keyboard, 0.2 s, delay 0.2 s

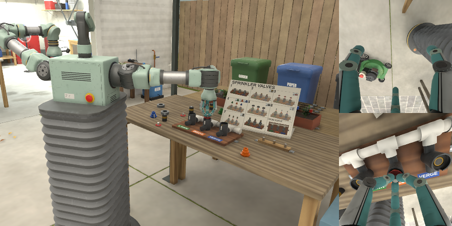R 231 533 1556, 0 100 0, -2 0 -100, 7, tips 0 -11 146, 9 5 146, -11 5 146. L -697 331 1749, 0 100 0, 97 0 -24, 142, tips 0 82 147, 71 -41 147, -71 -41 147. Base. Camera 644, 1 32 95, 100 -2 0

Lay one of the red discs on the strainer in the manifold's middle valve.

R> f6 x7
